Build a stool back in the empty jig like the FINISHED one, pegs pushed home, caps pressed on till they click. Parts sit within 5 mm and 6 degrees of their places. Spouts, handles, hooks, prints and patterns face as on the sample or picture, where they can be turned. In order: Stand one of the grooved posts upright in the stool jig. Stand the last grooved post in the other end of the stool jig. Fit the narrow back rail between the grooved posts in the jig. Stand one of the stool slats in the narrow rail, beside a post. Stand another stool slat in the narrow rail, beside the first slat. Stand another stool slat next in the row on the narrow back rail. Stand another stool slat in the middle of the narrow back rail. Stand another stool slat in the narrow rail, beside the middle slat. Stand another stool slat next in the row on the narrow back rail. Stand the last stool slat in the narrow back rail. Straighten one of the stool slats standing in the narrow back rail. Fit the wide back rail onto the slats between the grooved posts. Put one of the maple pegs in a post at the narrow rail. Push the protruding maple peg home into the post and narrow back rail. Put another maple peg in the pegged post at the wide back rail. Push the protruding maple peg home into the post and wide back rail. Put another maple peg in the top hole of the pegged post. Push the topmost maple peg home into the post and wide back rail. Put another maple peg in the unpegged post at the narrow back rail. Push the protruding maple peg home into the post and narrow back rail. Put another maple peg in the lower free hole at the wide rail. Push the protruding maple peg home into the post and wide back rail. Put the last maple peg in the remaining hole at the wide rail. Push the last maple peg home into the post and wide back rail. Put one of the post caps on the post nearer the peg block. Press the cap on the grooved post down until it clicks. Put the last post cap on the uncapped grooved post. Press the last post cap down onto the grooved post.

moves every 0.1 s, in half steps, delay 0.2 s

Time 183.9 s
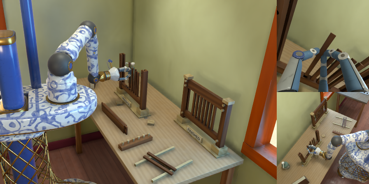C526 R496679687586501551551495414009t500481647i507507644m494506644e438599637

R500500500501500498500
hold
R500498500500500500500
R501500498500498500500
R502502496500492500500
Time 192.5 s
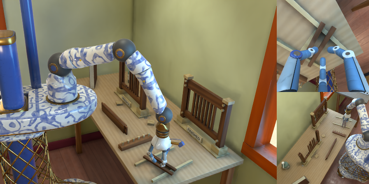C526 R537721514500600501431501428030t500477647i520511646m480511646e492593530

R503516499503500495500
R503524499503500495500
R500528500504500497500
R500524500
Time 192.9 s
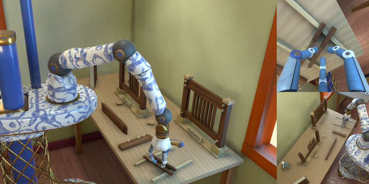C526 R537723514502600502431503428030t500477647i520511646m480511646e492594528

R500518500
hold
hold
R500500500t500503500i498499500m502499500
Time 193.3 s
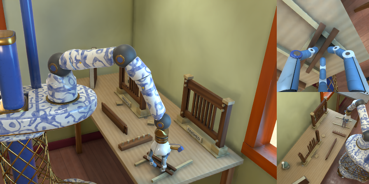C526 R538728514503600503431504428030t500477647i520511646m480511646e493598527

Rt500506500i496498500m504498500
Ri496498500
Rt500506500i496498500m504498500
Rt500501499i496498500m504498500
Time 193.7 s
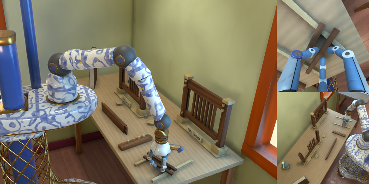C526 R538729514503600503431505428026t500479647i519510647m481511646e493598527

Rt500500499i496497500m499500500
Ri495497500m499500500
Rt500505499i498498499m502498499
Rt500509497i495496496m508495496
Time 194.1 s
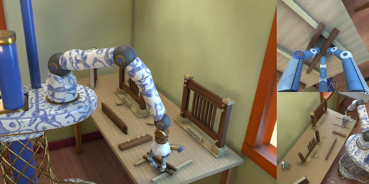C526 R538729514503600503431505428020t500481647i515509647m485510647e493598527

Rt500512496i492494495m511493495
Ri492493494
Ri494493496m505493497
Ri497493497m502493498
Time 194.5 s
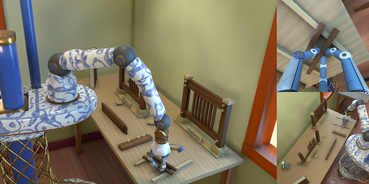C526 R538729514503600503431505428014t500483647i511509646m489509645e493598527

Ri498493498m500493499
hold
R500498500t500510495i499492498
R500484500
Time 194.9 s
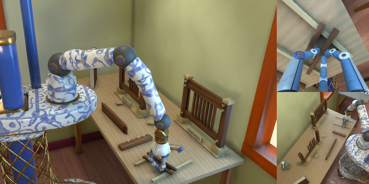C526 R538729514503600503431505428011t500483647i509508644m491508644e493598527

R498470504t500511495i500492498m500493498
R494460521502498496500
R491456545503496495500
R485458571502496492500i501492499m499492499
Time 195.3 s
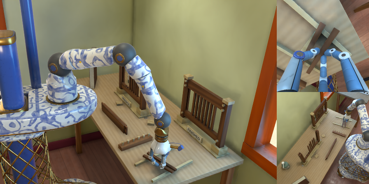C526 R538725514503600503431505428011t500482647i509507644m491508645e492595527

R480462590504494491500
R480464599505492489500
R479466601505492489500
R478468603505494489500
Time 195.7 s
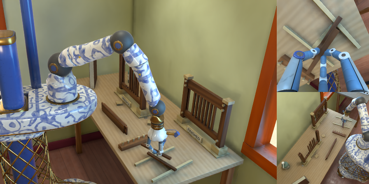C526 R535716529509599505434510425012t500482647i509507645m490507645e489583533

R478470603505494489500
R474470601506492487500
R470472601504490487500
R466472599504488484500
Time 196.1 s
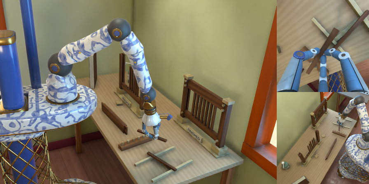C526 R531709551518598509439518423011t500482647i509507645m491507645e486574543

R464474600502486483500
R458476598500484482500t500512494m498493499e480474566
R456476597501484480500e479478574
R452478597500484478500e477482578
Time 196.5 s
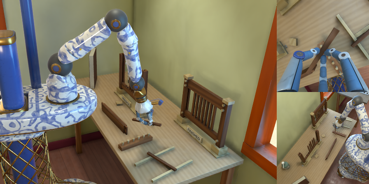C526 R524703574529595513449527418011t500482647i509507645m491507645e482567554

R450478596498482477500e473486585
R447480592495482478500e468492591
R445482593495480475500
R441484591491480473500
